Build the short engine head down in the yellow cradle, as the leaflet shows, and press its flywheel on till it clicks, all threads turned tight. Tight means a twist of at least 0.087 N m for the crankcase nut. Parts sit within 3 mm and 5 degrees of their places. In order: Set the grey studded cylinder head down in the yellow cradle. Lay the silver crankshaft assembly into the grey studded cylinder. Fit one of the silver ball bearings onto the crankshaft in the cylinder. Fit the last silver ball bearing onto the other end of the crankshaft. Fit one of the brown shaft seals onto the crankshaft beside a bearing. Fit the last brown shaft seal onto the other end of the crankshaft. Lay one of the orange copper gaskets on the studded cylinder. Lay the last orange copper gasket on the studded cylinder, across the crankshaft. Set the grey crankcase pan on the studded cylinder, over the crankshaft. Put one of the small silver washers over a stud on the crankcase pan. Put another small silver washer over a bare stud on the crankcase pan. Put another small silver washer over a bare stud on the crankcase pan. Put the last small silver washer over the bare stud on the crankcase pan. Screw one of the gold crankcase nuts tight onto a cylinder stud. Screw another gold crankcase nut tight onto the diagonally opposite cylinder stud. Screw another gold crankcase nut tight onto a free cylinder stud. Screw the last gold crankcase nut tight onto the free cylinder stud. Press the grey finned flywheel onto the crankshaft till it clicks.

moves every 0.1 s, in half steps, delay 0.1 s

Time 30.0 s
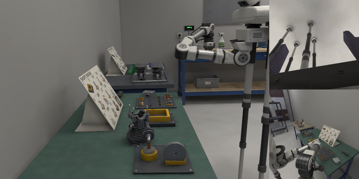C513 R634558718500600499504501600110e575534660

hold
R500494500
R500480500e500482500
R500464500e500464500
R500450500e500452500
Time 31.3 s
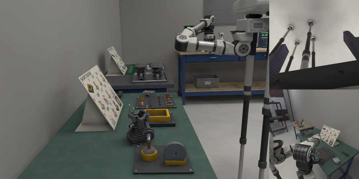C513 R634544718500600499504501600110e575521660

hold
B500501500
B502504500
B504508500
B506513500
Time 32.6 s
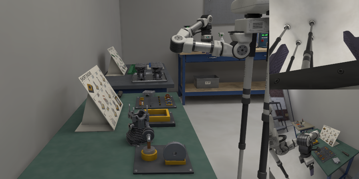C513 R621544694500600499504501600110e563521635

B521544501
B521546501
B521546500
B522547500
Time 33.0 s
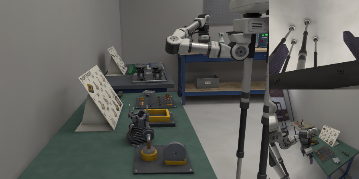C513 R612544675500600499504501600110e553521617

B522547500
B521546501
B520544501
B520543501
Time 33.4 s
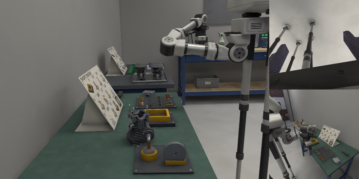C513 R603544659500600499504501600110e546521603

B519541500
B518538500
B516534500
B514531500
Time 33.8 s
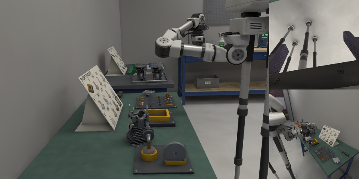C513 R595544643500600500504500600110e538521586

B512527500
B511523501
B509518501
B506513500
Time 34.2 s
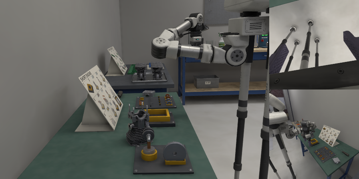C513 R590544632500600500503500600110e532521575

B504509500
hold
hold
hold
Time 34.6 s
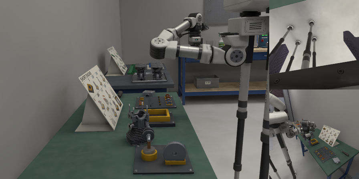C513 R588544629500600500503500600110e530521571

hold
hold
hold
R491504492500494500494e499484473
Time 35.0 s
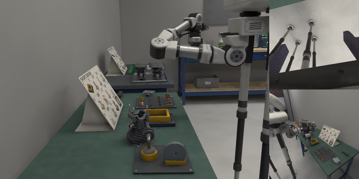C513 R588544629500600499503501600110e530521571

R480510479500486500500e500468440
R461518458500474500500e506452392
R446526441500462500500e517442352
R432532426500452500500e534442330
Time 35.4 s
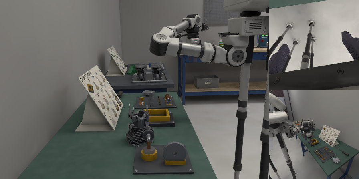C513 R581547622500600499487501599104e531512551

R426534420500448500500e542472340
R423536418500446500500
R422536420500446500500
R421536417500446500500
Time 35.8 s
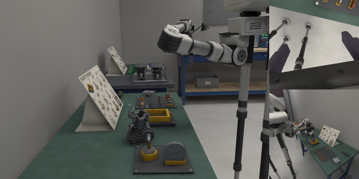C513 R568554608501600500455501590104e538509527

R421536417500446500500
R423536418499446502500
R423536418499446502500
R423536418499446502500
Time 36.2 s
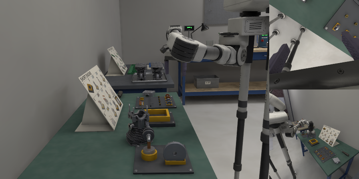C513 R553561591501600500425501566104e549517504

R421538417499446502500
R421536417499446502500
R423536418499448502500
R428534424499450502500
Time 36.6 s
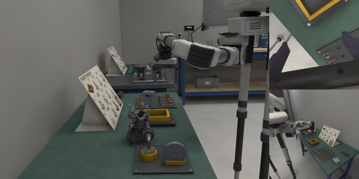C513 R537569574501600500406501534104e562523490

R435530431500454500500
R452522450502466501500
R468514469501480503500
R486506485499490502500
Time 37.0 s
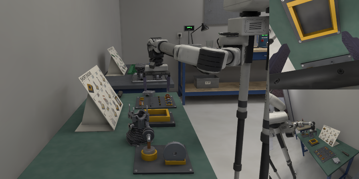C513 R526574562501600501400501506104e570526484

hold
hold
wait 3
R501500503
hold
